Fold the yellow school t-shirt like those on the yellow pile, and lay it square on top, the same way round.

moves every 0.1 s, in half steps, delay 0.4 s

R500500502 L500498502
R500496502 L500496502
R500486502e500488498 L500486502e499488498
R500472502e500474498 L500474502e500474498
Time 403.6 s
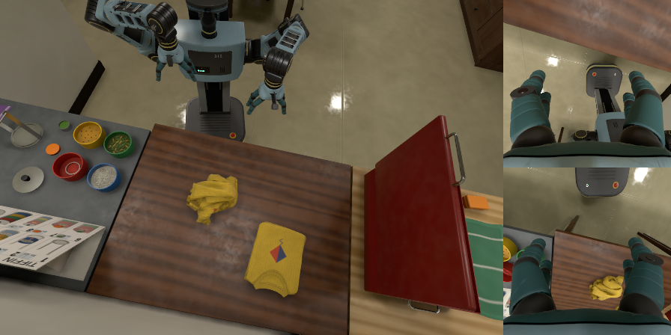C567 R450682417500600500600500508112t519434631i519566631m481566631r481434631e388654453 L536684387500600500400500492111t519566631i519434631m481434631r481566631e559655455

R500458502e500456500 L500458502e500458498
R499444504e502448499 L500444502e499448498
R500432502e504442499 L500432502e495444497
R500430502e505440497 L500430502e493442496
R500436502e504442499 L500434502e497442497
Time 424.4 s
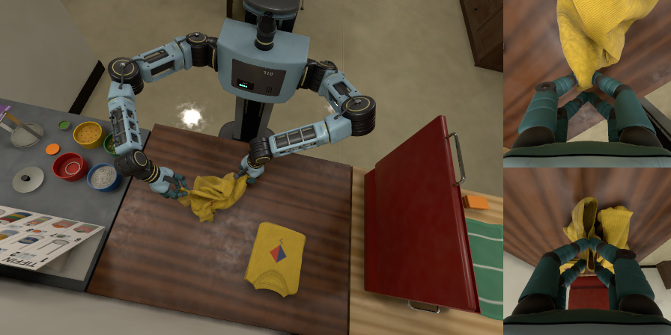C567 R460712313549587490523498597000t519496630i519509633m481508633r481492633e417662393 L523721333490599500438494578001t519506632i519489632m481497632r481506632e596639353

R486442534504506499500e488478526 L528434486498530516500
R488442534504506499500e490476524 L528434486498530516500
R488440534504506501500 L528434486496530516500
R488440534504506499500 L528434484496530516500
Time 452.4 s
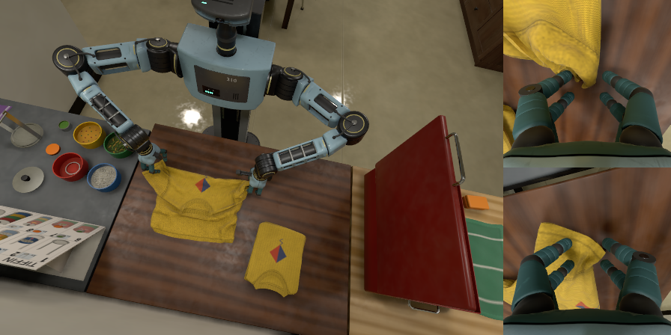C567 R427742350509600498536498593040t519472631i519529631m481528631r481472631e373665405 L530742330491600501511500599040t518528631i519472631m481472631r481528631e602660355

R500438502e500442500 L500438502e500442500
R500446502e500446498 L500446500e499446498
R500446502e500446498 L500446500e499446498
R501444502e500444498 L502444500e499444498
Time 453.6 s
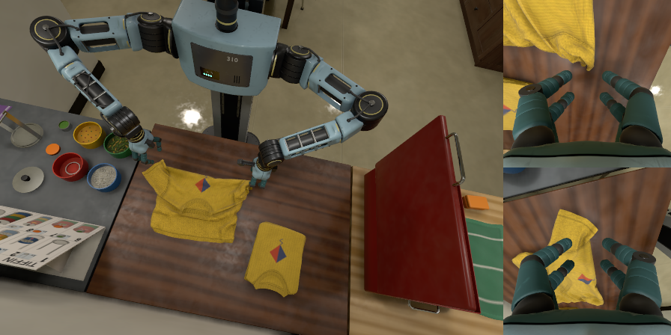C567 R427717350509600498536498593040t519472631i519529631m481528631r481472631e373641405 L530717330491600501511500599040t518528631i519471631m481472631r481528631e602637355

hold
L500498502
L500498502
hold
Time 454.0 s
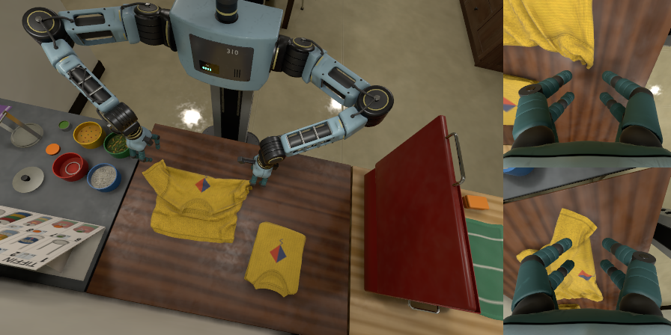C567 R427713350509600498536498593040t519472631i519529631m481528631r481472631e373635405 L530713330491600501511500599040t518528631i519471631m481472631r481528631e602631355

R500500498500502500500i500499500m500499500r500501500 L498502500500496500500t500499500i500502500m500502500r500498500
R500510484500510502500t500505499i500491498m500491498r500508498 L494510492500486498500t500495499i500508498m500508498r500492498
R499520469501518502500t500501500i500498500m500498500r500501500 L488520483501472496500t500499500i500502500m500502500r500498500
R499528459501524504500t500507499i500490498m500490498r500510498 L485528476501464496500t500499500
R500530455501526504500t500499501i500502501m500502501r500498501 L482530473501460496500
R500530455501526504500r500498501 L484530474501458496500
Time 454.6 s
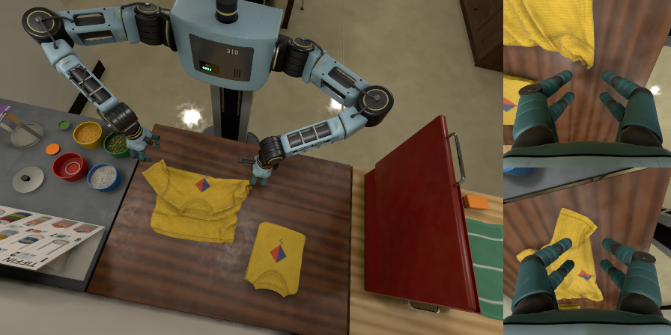C567 R427713350509600498536498593040t519472631i519528631m481528631r481472631e373634404 L530713330491600501510500600039t518528631i519472631m481473631r481527631e602631355

R500528457501526504500 L483530476499458494500m500499500
R500530457501526504500 L483530476499458494500
R500530455501526506500 L481530475499458494500
R500530455501526506500 L482530473501458496500
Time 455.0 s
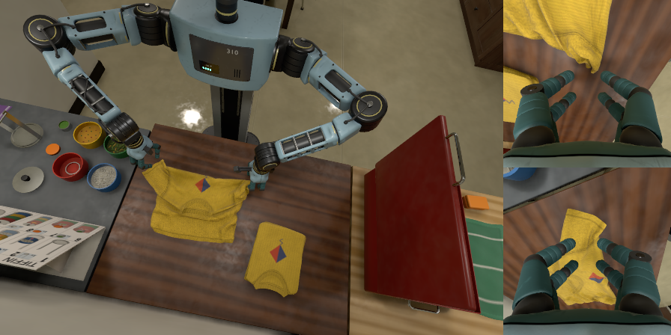C567 R427717343506600499548498588030t519476631i519523630m481522630r481477630e375635398 L527717326494600501490499600035t518526631i519474631m481475631r481525631e597632351

R501530453501526506500 L482530473501460496500
R500530455501526504500 L484532474501460496500e458512476
R501526459501522504500 L483528478499464496500
R500518473500516502500 L489518485499474498500
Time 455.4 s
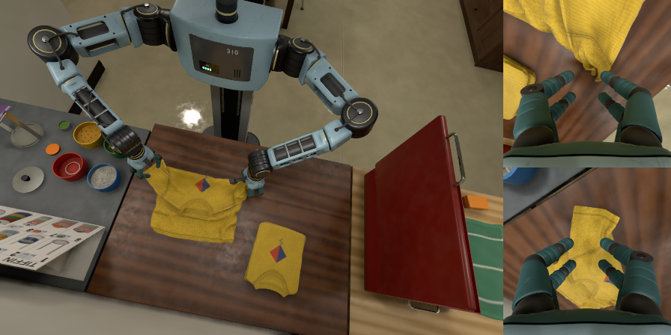C567 R427722336503600499560499580035t519474631i519526631m481526631r481475631e379637391 L524722322497600500467499595035t518526631i519474631m481474631r481525631e591633346

hold
hold
hold
hold
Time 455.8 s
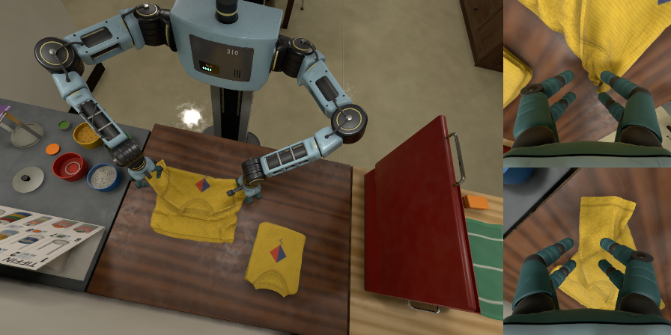C567 R427727329501600500570499571036t519474631i519526631m481526631r481474631e383639384 L521727317500600501448499585035t518526631i519474631m481474631r481525631e585636342

R515506487500494502500 L481506492500502500500
R531514472500490502500e533506463 L463512481500506500500
R544520461500486500500e549510448 L449516474500508500500
R547522457500484500500e551514450 L443518470500510500500
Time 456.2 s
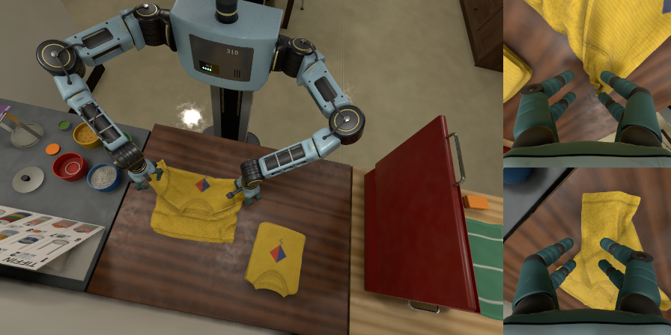C567 R427728328501600500572500569036t519474631i519526631m481526631r481474631e384640383 L521728317500600500444500583035t518526631i519474631m481474631r481525631e584636342

R549522456500482500500 L442516468500510500500
R548524460500484500500 L445518473498510500500
R535524471500488500500 L459520480
R520526484 L478526491
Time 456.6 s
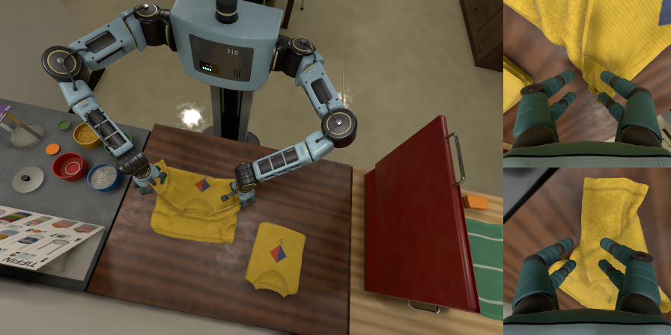C567 R431730323500600500568500573036t519474631i519526631m481526631r481474631e388640378 L516730314500600500447500585035t518526631i519474631m481474631r481525631e579637339

R507528496 L492528498
R502528500 L500530502
R499530504 L501528502
R500530502 L501530502
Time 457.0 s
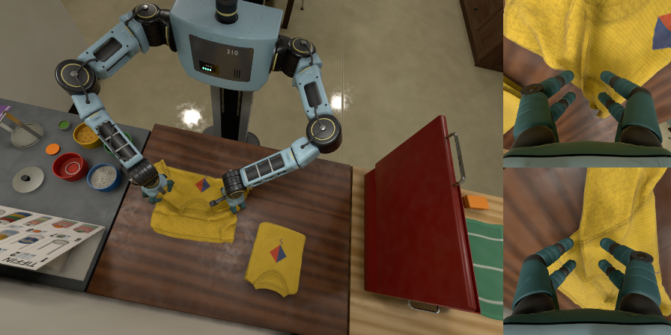C567 R438734317500600501562499578036t519474631i519526631m481526631r481474631e396644371 L507733309501600500451500587035t518526631i519474631m481474631r481525631e569641337

R500530502 L501530502
R501528502 L502528500
R501520502 L500520502
hold
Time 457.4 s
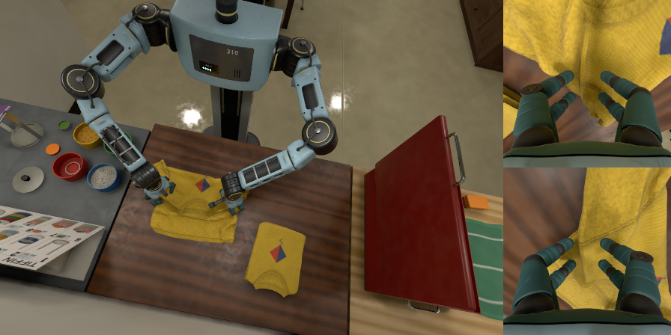C567 R438739316500600501562499579036t519474631i519526631m481526631r481474631e398647370 L507738309500600500451500587035t518526631i519474631m481474631r481525631e567643336

hold
R500498502
R500498502
hold
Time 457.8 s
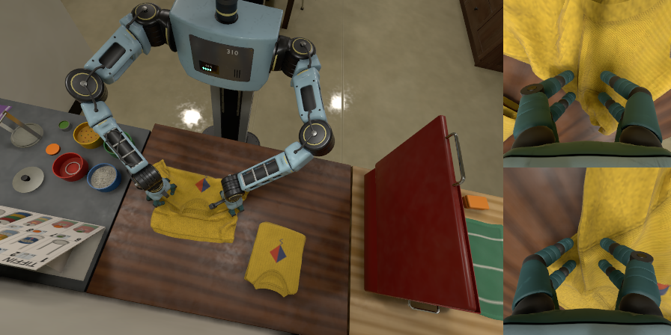C567 R438744316500600501561499579036t519474631i519526631m481526631r481474631e399649370 L507742309500600500451500587035t518526631i519474631m481474631r481525631e566646336

Rt500505500i500495500m500495500r500505500 L502500500t500495500i500505500m500505500r500495500
R500502502 L502506500
Rt500505500i500495500m500495500 L501508502i500505500m500505500r500495500
R501502502t500505500i500495500m500495500r500505500 Lt500496500i500505500m500505500r500495500
Rt500505500i500495500m500495500 Lt500496500i500505500m500505500r500495500
Rt500505500i500495500m500495500r500505500 Lt500496500i500505500m500505500r500495500
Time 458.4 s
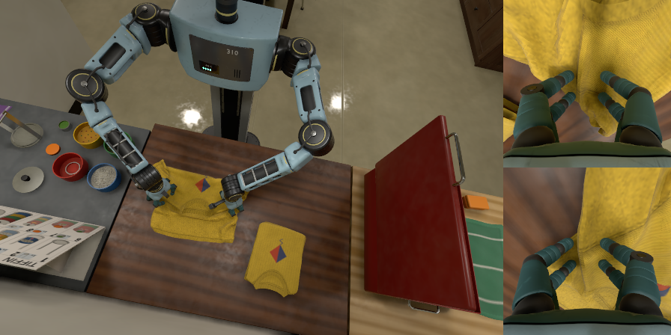C567 R438744316500600501562500579034t519475631i519525631m481525631r481475631e399650370 L507743309500600500451500587034t518525631i519475631m481475631r481525631e566647336

Rt500505500i500495500m500495500r500505500 Lt500496500i500505500m500505500r500495500
Rt500505500i500495500m500495500r500505500 Lt500496500i500505500m500505500r500495500
Rt500505500i500495500m500495500r500505500 Lt500496500i500505500m500505500r500495500
Rt500505500i500495500m500495500r500505500 Lt500496500i500505500m500505500r500495500
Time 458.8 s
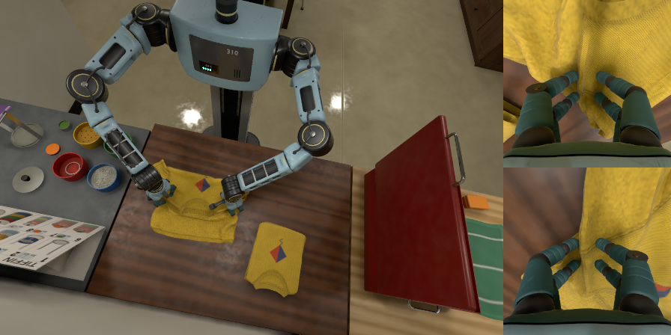C567 R438744316500600501562500579021t519482631i519519631m481519631r481481631e400650370 L507744309500600500451500587021t518519631i519481631m481481631r481518631e565647336

Rt500505500i500495500m500495500r500505500 Lt500496500i500505500m500505500r500495500
Rt500505500i500495500m500495500r500505500 Lt500496500i500505500m500505500r500495500
Rt500505500i500495500m500495500r500505500 Lt500496500i500505500m500505500r500495500
Rt500506500i500494500m500495500r500505500 Lt500496500i500505500m500505500r500494500
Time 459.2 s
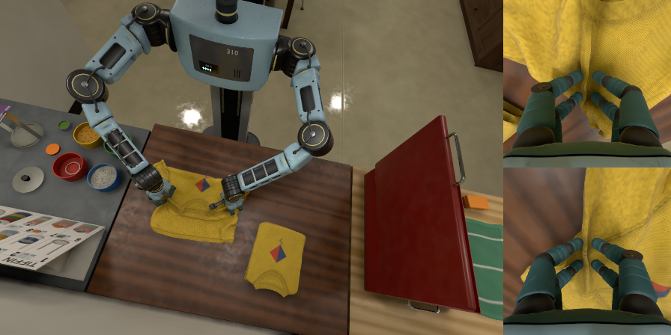C567 R438744316500600501562500579009t519488631i519513631m481513631r481486631e400650370 L507744309500600500451500587011t518514631i519487631m481487631r481513631e565647336

Rt500507499i500493499m500494499r500506499 Lt500495500i500505500m500506500r500494500
Rt500503499i500497499m500493499r500507499 Lt500495500i500506499m500507499r500493499
Rm500495499r500506499 Lt500494499i500508499m500508498r500495498
Rt500514493i500480490m500483491r500518491 Lt500492497i500512495m500513494r500486494
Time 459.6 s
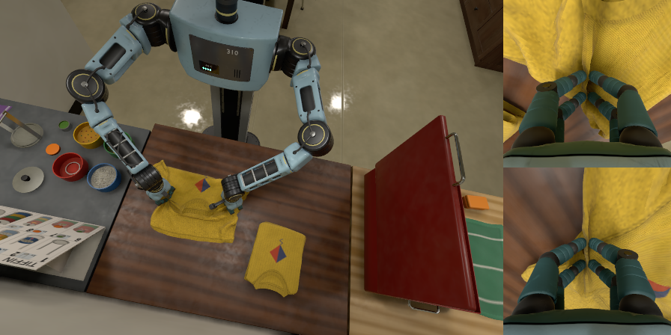C567 R438744316500600501562500579001t519492632i519509632m481508631r481491631e400650370 L507744309500600500451500587001t518509631i519492631m481491632r481508632e565647336

Rt500523487i500467480m500470480r500531480 Lt500482490i500527484m500528483r500472483
Rt500530480i500459469m500461469r500539469 Lt500473483i500538471m500539471r500460471
Rm500461470r500539470 Lt500472481i500541468m500541468r500458467
Rt500529481
Lt500473482
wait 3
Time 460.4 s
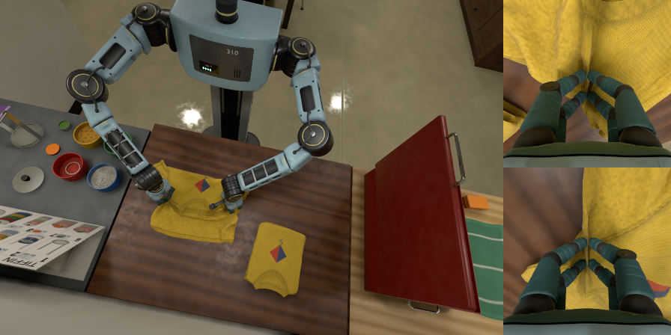C567 R438744316500600501562500579000t519493632i519509632m481508632r481492633e400650370 L507744309500600500451500587000t519507632i519492633m481493633r481507633e565647336

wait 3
R501478506497494497500 L501478502499510504500
R500458510493488494500e472472516 L503458503496520507500
R501440515490482491500e462462522 L503440503495528511500
R500434518490480490500 L505434505495532513500
R500432518490480490500 L503432505495532513500
R500432516492480490500 L503434503495532513500
R501432515492480490500 L503434503495532513500
R503434515492480490500 L505434503495532513500t500473483
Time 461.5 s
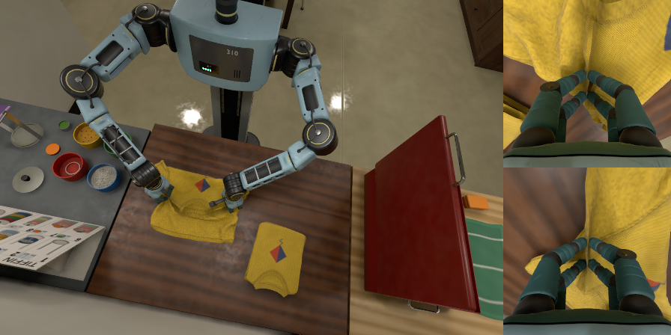C567 R438739317502600497558501582000t519493632i519509632m481508632r481492633e396647372 L507739309497600498459500591000t519507632i519492633m481493633r481507633e569644337

R502434517493480488500e477486521 L505434505495532513500e540472515
R502432517491480488500e470474534 L505434505495530513500e535470516
R500432516491480488500 L503434505495530513500e533478516
R500432516490480490500 L503434503495530513500e535480518
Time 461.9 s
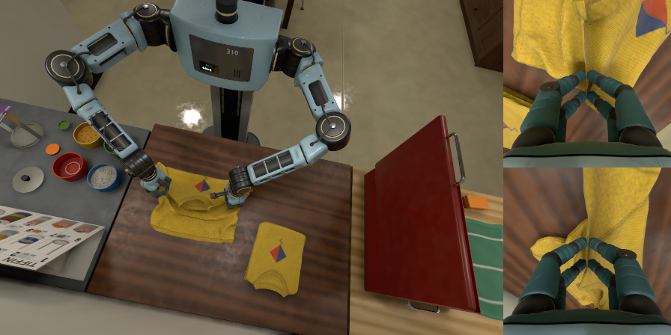C567 R438729319509599493548502588000t519493632i519509632m481508632r481492633e389641377 L507728309489599496476501597000t519507631i519492633m481493633r481507633e576639339

R500434516492480490500 L503434503495532513500
R501438515492482490500 L505438503495530513500
R502454511494486492500 L503454503496522509500
hold
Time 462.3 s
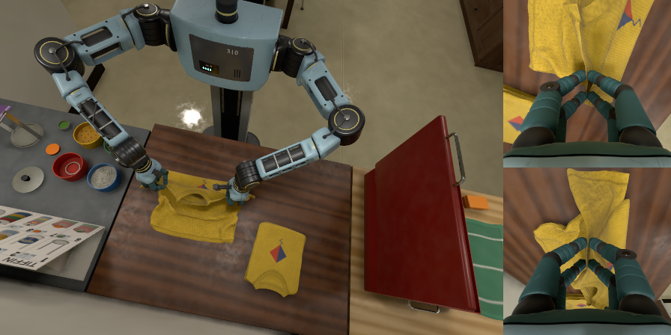C567 R439718322516598489538504592000t519493632i519509632m481508632r481492633e384637383 L508718310481598496492503600000t519507631i519492633m481493633r481507633e583635341

R501490504 Lr500458468
L500496500500502500500
hold
hold
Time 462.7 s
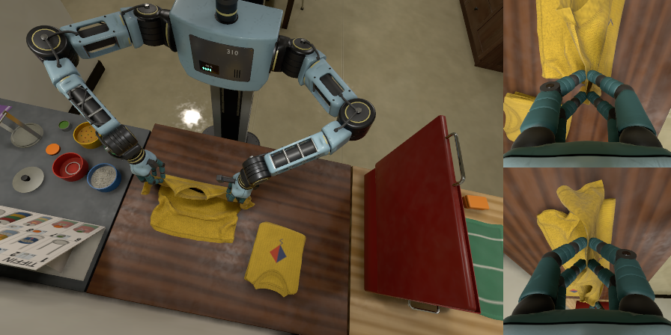C567 R439708324522596486529507595000t519493632i519509632m481508632r481492633e380634389 L508708310474596497508506599000t519507631i519492633m481493633r481507633e589632344

hold
hold
L501500502
hold
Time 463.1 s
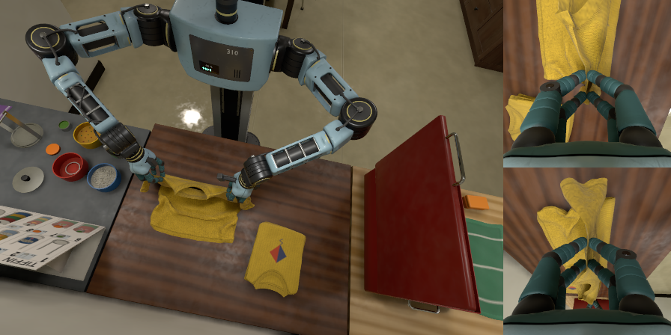C567 R439707324523596486528507596000t519493632i519509632m481508632r481492633e380634390 L508707310473596497511506599000t519507631i519492633m481493633r481507633e589632345

hold
hold
hold
hold
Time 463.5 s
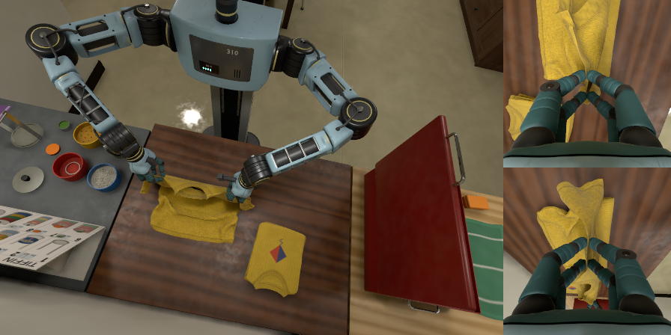C567 R439707324523596486528507596000t519493632i519509632m481508632r481492633e380634390 L508707310473596497511506599000t519507631i519492633m481493633r481507633e589632345

hold
hold
hold
hold
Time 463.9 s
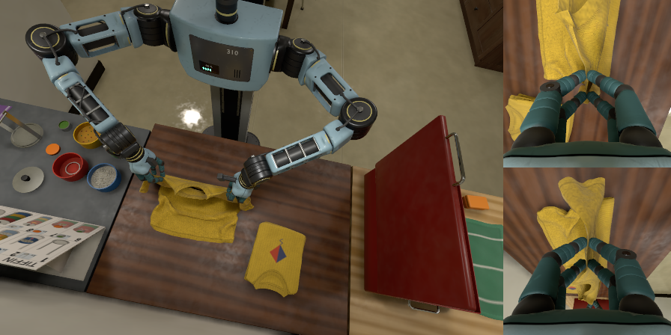C567 R439707324523596486528507596000t519493632i519509632m481508632r481492633e380634390 L508707310473596497511506599000t519507631i519492633m481493633r481507633e589632345

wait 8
R500494500 L500494500
R498470489496502501500 L498470489496498501500
R495442476491502502500 L497442479489498502500
R493418468487504503500 L495418470485496503500
R492408465485504503500 L495410466485496503500
R492406463485504503500e504466501 L494406464485496503500
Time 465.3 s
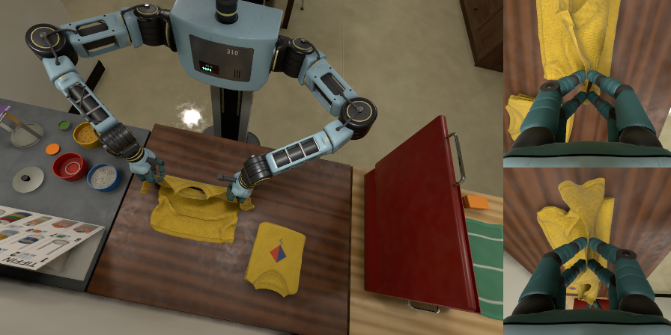C567 R439707324523596486528507596000t519493632i519509632m481508632r481492633e380634390 L508707310473596497511506599000t519507631i519492633m481493633r481507633e589632345

R492406463485504503500 L494406464485496503500
R492406463485504503500 L492406463485496503500
R494406464485504503500 L494406464485496503500e491464504
R494406464485504503500 L494406464485496503500
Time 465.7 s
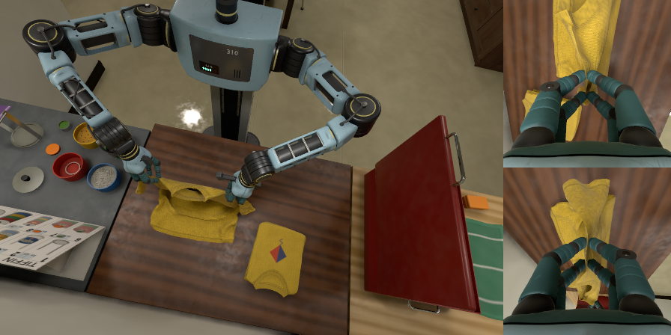C567 R438696319522596480529513595000t519493632i519509632m481507632r481492633e380631390 L507696306472596490509513599000t519507631i519492633m481493633r481507633e590629346

R492406463483504502500 L494406464483496502500
R492406463483504502500e514468491 L494406464483496504500
R492406461483504502500 L494406464483496504500
R492406463485504503500 L494406464485496503500
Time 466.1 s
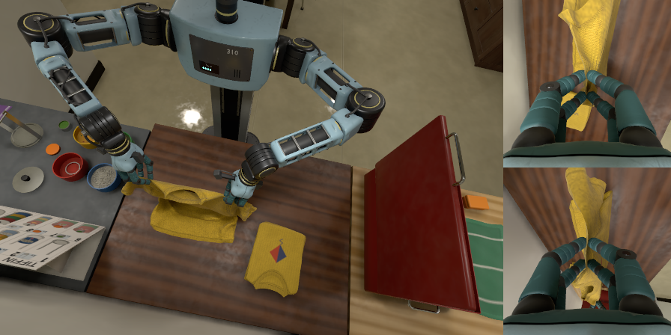C567 R436681313520594472531521593000t519493632i519509632m481507632r481492633e380626390 L506681299471594482506520598000t519507631i519492633m481493633r481507633e589623346

R494406464485504503500 L494406464485496503500
R494406464485504503500 L494406464485496503500
R492408463485504505500i500460470 L494406466483496502500
R494406464483504504500e524466487 L494406466483496502500
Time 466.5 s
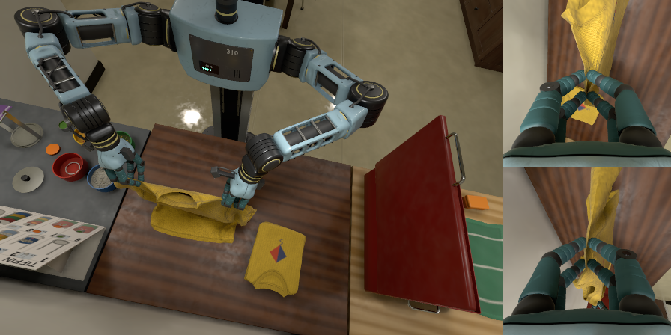C567 R435666306518591464533529590000t519493632i519509632m481507632r481492633e382621390 L505666292470591473504529596000t519507631i519492633m481493633r481507633e588618347

R492410461483504504500e526466485 L494410464483496504500
R492430455485504503500 L491430457485496503500
R489456448485504503500 L491456449485496503500
R489476442487504501500 L489476440487496503500
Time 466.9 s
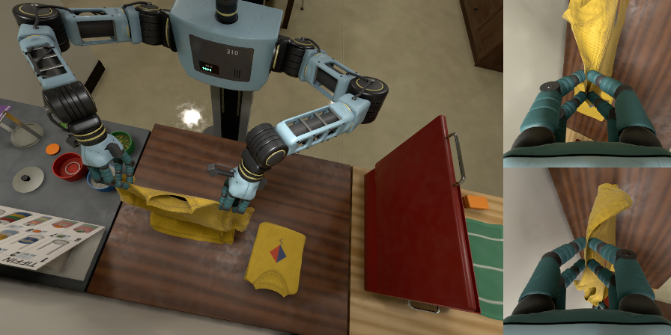C567 R434651300516589456534537587000t519493632i519509632m481507632r481492633e385617388 L504651286469589465501537593000t519507631i519492633m481493633r481507633e585614347

R488484438487504503500 L488484438487496503500
R490486438487504503500 L488486438487496503500e462496487
R489486440487504503500 L489486440485496503500
R489486440485504503500 L489484440485496503500
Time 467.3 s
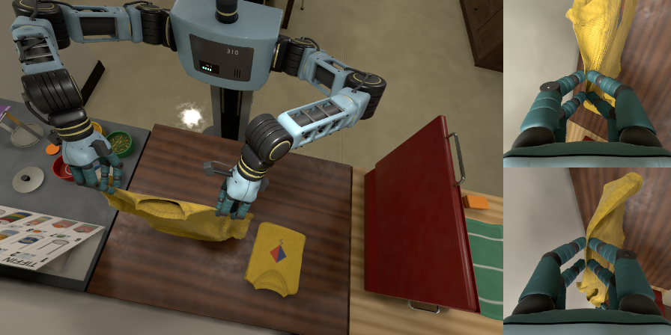C567 R432639292513585449535544583000t519493632i519509632m481507632r481492633e389613385 L503639279468585458498544590000t519507631i519492633m481493633r481507633e580610347

R489486440485504503500 L489486440485496503500
R488486438485504503500 L490486438487496503500
R488486438487504503500e540500468 L490486438487496501500
R490486438487504503500e545500467 L489486440487498501500
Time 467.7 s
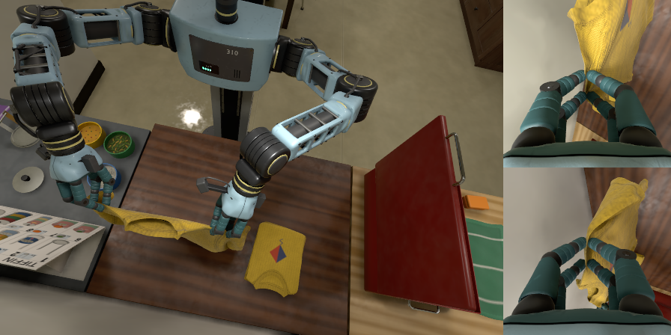C567 R430637282511582443536550579000t519493632i519509632m481507632r481492633e393613380 L500637268468581452496550587000t519507631i519492633m481492633r481507633e574610344

R489486440487504503500e547502466 L487486440487498501500
R489486440487504503500e554506463 L489486440485496503500
R490486444487504501500 L489486442487496503500
R493490459489502502500 L493490459
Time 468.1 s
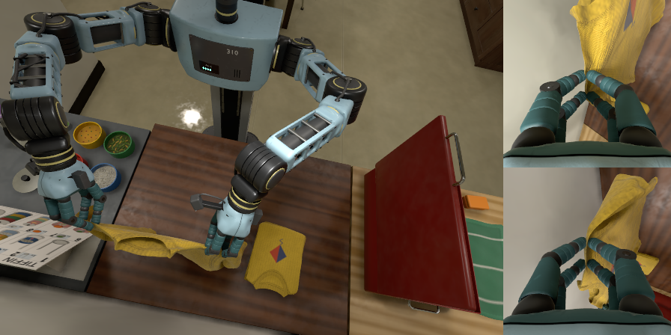C567 R428635271509578438537555575000t519493632i519509632m481507632r481492633e398613375 L499635258468578446493555583000t519506631i519492633m481492633r481507633e568610342

L497494479494498501500
hold
L499496504
hold
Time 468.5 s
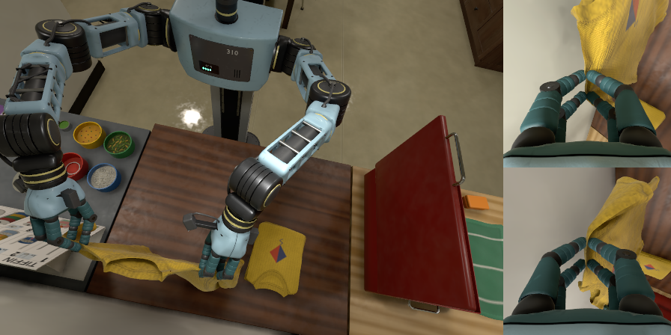C567 R426633261507574433538560570000t519493633i519509632m481507632r481492633e406613370 L497632247468573440491561579000t519506631i519492633m481492633r481507633e558612340

hold
hold
hold
hold
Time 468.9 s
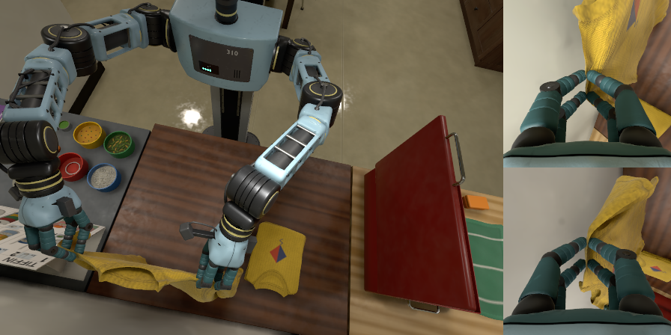C567 R425632258506572431538562568000t519493633i519509632m481507632r481492633e408614369 L496632244468572438490562577000t519506631i519492633m481492633r481507633e555613340

L503498507
R501498506
L503498507
hold
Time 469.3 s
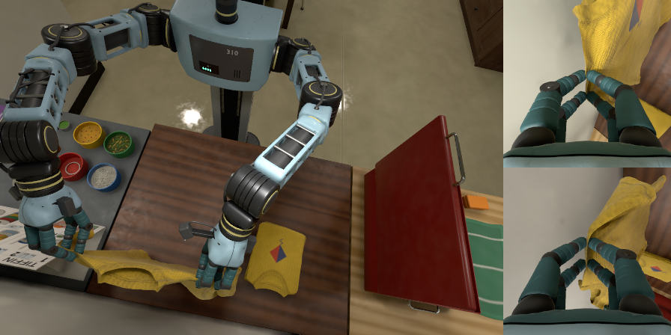C567 R425632258506572431538563568000t519493633i519509632m481507632r481492633e408614369 L496632244469572438490563577000t519506631i519492633m481492633r481507633e555613340

R501498504 L503500505
hold
hold
hold
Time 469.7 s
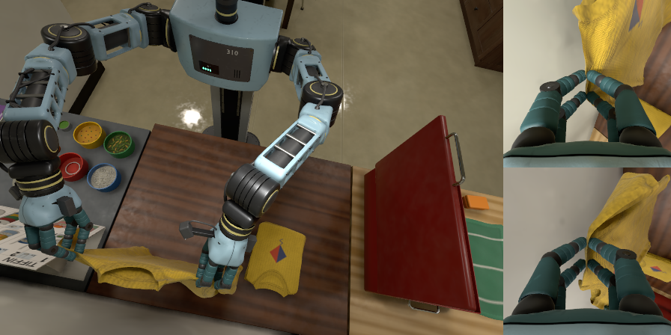C567 R425632258506572431538563568000t519493633i519509632m481507632r481492633e408614369 L496632244469572438491563577000t519506631i519492633m481492633r481507633e555612340

hold
hold
hold
hold
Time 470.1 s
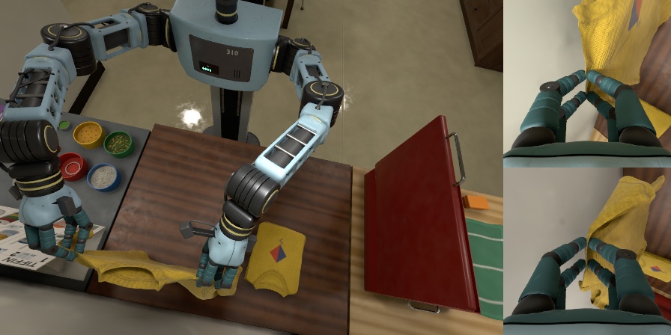C567 R425632258506572431538563568000t519493633i519509632m481507632r481492633e408614369 L496632244469572438491563577000t519506631i519492633m481492633r481507633e556613340

hold
hold
hold
hold
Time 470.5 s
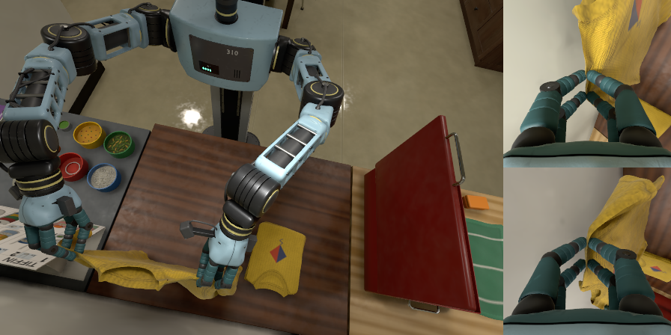C567 R425632258506572431538563568000t519493633i519509632m481507632r481492633e408614369 L496632244469572438490563577000t519506631i519492633m481492633r481507633e556613340

R501502506 L501502506
R504522517 L503522515
R506546528 L506546526
R508564537 L508566537
R509572543 L509574543
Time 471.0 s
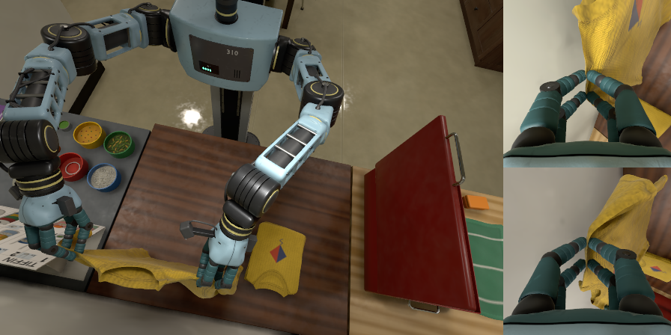C567 R425632258506572431538563568000t519493633i519509632m481507632r481492633e408614369 L496632244469572438490563577000t519506631i519492633m481492633r481507633e556613340

R513572552 L511574552
R512570562502500499500e449512535 L512570562502502500500
R515566569 L513566569
R514564573504500499500 L514564573504502501500
